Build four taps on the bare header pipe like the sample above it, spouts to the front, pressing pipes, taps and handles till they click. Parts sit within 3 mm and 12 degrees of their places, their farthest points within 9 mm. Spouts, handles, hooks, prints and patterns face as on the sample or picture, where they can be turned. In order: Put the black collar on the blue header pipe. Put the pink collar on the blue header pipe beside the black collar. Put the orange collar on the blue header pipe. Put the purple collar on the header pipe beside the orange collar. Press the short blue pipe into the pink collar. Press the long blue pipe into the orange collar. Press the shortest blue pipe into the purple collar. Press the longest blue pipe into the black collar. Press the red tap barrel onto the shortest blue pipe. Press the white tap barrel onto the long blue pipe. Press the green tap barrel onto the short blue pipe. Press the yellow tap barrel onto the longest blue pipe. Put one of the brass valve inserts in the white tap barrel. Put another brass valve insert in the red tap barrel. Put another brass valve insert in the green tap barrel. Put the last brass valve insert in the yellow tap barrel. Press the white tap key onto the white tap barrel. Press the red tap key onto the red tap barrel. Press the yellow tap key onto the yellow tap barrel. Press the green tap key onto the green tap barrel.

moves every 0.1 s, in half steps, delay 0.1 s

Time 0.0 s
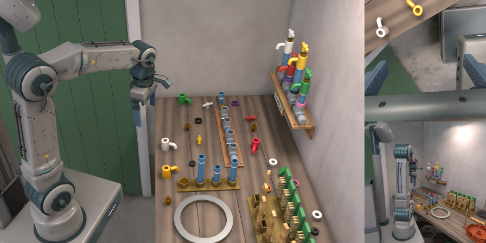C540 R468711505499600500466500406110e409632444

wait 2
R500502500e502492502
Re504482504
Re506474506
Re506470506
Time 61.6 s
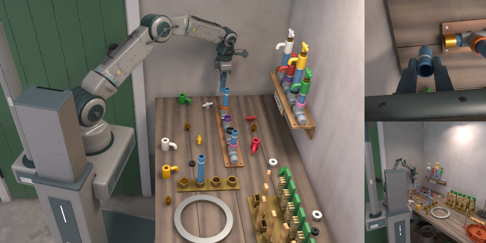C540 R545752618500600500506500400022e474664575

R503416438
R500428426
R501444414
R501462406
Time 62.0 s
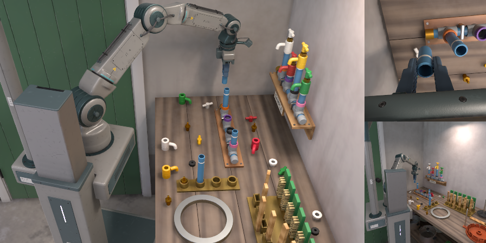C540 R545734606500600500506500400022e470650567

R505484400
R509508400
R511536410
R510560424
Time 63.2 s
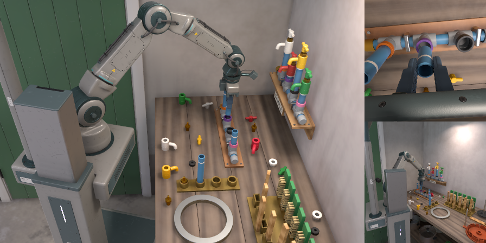C540 R548751572500600500505500400022e475646556

R500510500
R500522502
R500526502
R500522500
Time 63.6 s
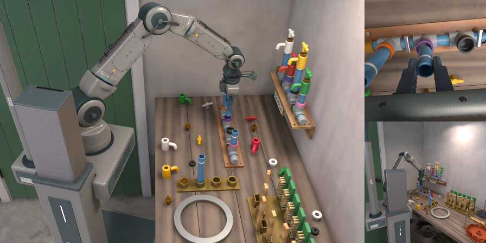C540 R548754572500600500505500400022e477648556

R500520500
R500522500
R500522500
R500520500
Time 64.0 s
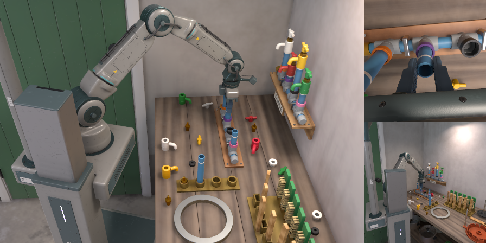C540 R548759572500600500505500400022e478650557

R500520500
R500522500
R500522500
R500520500
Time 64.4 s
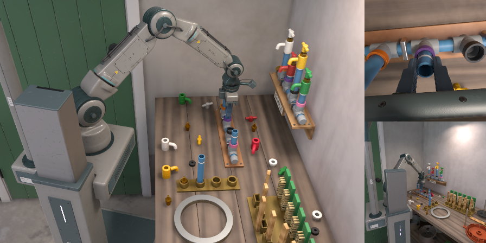C540 R548763572500600500505500400022e479651557

R498526502
R500532502
R500534502
hold
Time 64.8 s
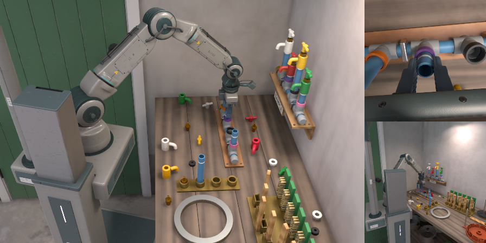C540 R548764572500600500505500400022e480652558

hold
R498516502
R498504502
R498500500
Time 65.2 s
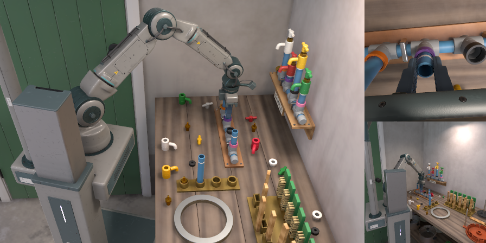C540 R548764572500600500505500400022e480652558

R498500500500500500514
hold
hold
hold
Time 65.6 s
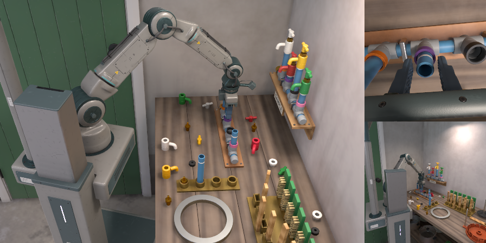C540 R548764572500600500505500400036e479652558

R500496500
R500484500
R500470500
R496458492
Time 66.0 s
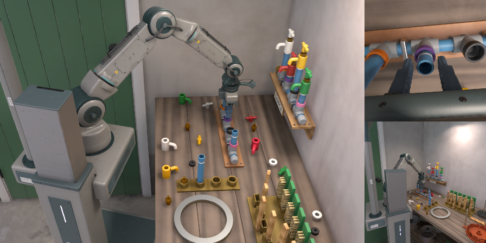C540 R548762572500600500505500400036e479651557

R491452477
R481458447
R470470420500500500505
R463478404500496500500
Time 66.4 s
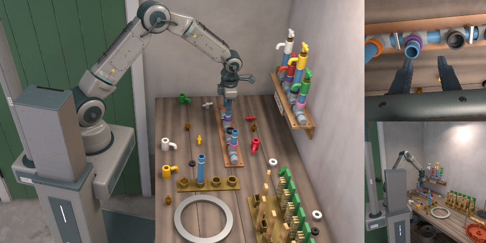C540 R545753565500600500505500400036e475644553

R461482400500490500500
R461484400500486502500
R461486400500484502500
R461486400500484500500
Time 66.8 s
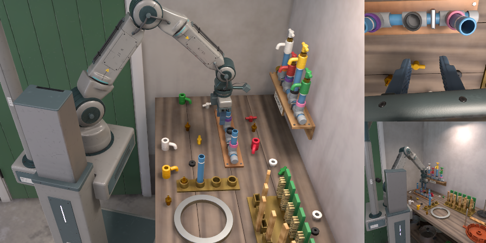C540 R535749541500600500515500401041e469632539

R459486400498484500500
R461486400498484500500
R461486400500486502500
R462482398500488502500
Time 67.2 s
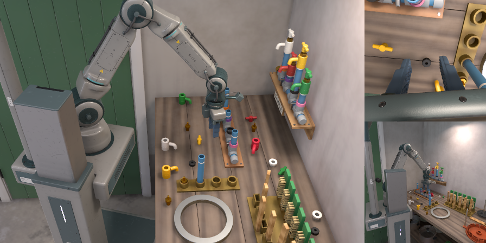C540 R527746519500600500526500403041e463626527

R461480400498490500500
R463482404498494500500
R467484412
R476492433
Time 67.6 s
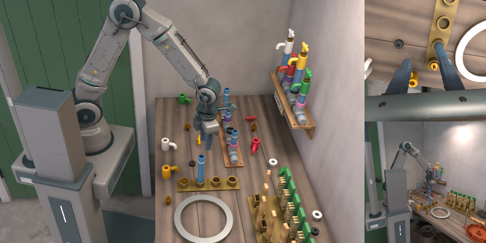C540 R518742499500600500531500405041e458622518

R484500459
R493502482
hold
hold
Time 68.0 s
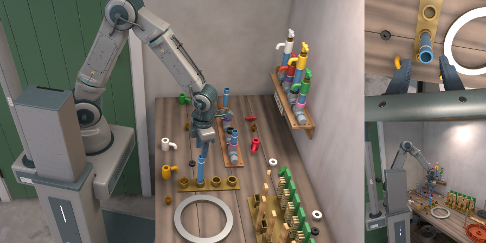C540 R516742493500600500531500405041e457622516

hold
R500516500
R500532500
R500542500
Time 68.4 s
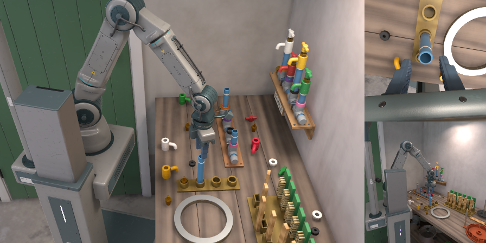C540 R516745493500600500531500405041e460623516

R502540500
R500532500
R500522500
hold
